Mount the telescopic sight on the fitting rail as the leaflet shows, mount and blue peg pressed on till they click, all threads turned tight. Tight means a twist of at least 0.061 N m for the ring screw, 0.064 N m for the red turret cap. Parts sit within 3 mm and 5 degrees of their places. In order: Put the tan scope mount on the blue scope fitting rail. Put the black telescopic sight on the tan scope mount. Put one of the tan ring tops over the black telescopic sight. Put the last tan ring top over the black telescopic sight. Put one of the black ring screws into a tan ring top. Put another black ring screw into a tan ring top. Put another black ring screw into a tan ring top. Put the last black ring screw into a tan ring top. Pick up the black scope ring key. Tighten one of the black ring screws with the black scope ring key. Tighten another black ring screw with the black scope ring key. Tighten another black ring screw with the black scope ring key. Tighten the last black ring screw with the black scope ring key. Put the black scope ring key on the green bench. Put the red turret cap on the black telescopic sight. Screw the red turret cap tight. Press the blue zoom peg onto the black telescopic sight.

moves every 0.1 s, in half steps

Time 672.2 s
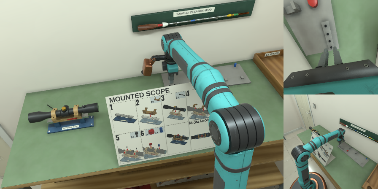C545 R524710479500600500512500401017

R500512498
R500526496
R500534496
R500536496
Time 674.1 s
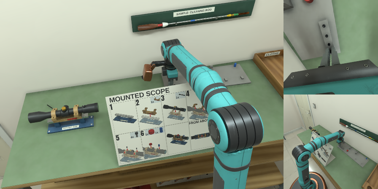C545 R524718479500600500512500401007

R502454498
R502430498
R500412498
R498398498
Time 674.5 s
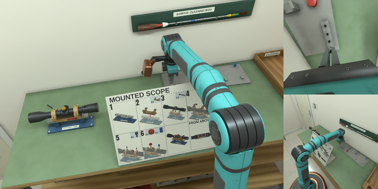C545 R524710479500600500512500401007

R495388495500502500500
R481392490500506500500
R464402480500512500500
R437420467500520500500
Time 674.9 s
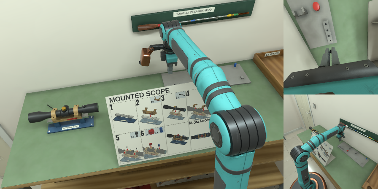C545 R521693478500600500509500400007

R410438455500528500500
R384458442500538500500
R364472432500544502500
R352482426500548502500
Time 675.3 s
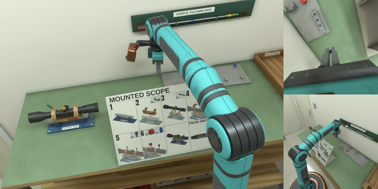C545 R508686472501600500494500400007

R347486423500550502500
R344488423500550502500
R343488423500550502500
R343490422501550502500
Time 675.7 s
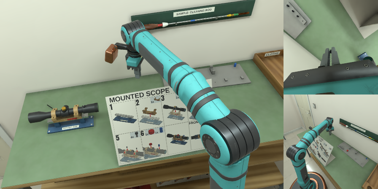C545 R481683459501600500464501407007

R344490422501550502500
R345488422501550502500
R344488424499550503500
R344488424498552501500
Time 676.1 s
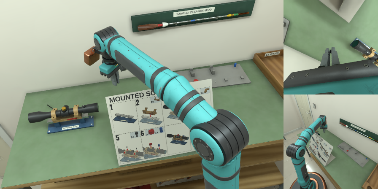C545 R456682447500600501440501420007

R344488424498552501500
R346488422498552501500
R345488421500550500500
R346486422502550501500
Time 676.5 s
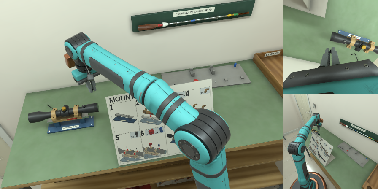C545 R434680436501600500422501437007

R345488423500550500500
R348490425499550502500
R353494427499548502500
R368508433499544502500
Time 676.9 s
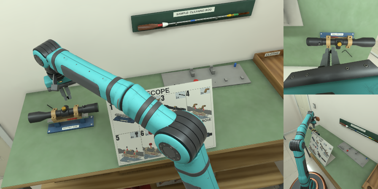C545 R406679423501600500407501464007

R388520441499538502500
R415530456499528502500
R440536468499520502500
R467534480
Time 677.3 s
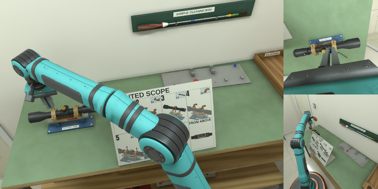C545 R390683416500600500402500481007

R486530489500506500500
R497518495
R500508498
hold
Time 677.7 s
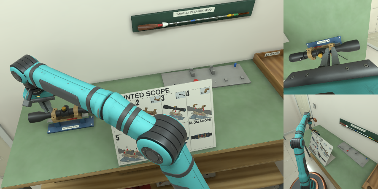C545 R388687414500600500401500483007

hold
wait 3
R504496499
hold
hold
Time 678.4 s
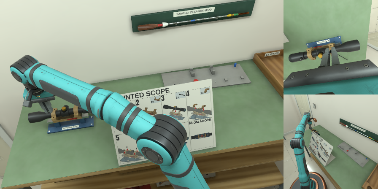C545 R388688414500600500401500483007

R504496499
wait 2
R502504498
R502514498
R504530499
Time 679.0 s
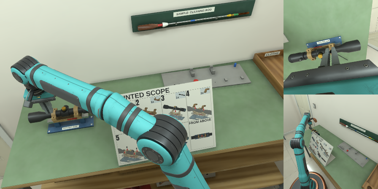C545 R388689414500600500401500483007

R504542499
R504544501
R502540500
R502530500
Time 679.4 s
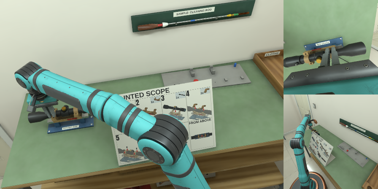C545 R389696415500600500401500483007

R502522498
R502514498
R502508498
hold
